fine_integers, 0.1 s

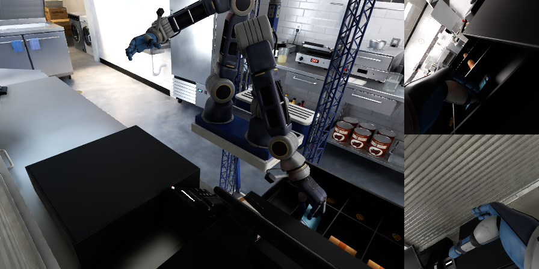R 581 -155 422, 42 90 -14, 89 -44 -15, 81, tips 13 -10 103, 18 89 104, 3 90 105, -11 90 102. L 473 468 59, 0 13 -99, 0 -99 -13, 6, tips 13 -26 106, 18 -44 106, 4 -45 104, -11 -39 102. Camera 1063 593 634, -61 -59 -53, -71 70 4
58116,-15538,42211,-16934,-9095,-13316,8060,1251,-1033,10330,1776,8897,10428,329,8961,10529,-1056,8988,10218,47271,46804,5926,-30127,11,-20,593,1283,-2565,10648,1756,-4372,10597,388,-4464,10448,-1056,-3933,10170

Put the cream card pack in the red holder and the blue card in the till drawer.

58104,-15517,42219,-16931,-9097,-13328,8060,1251,-1032,10330,1776,8897,10428,329,8961,10529,-1056,8988,10219,47285,46559,5169,-30789,14,48,710,1287,-2576,10489,1754,-4872,10595,387,-4930,10455,-1059,-4450,10187
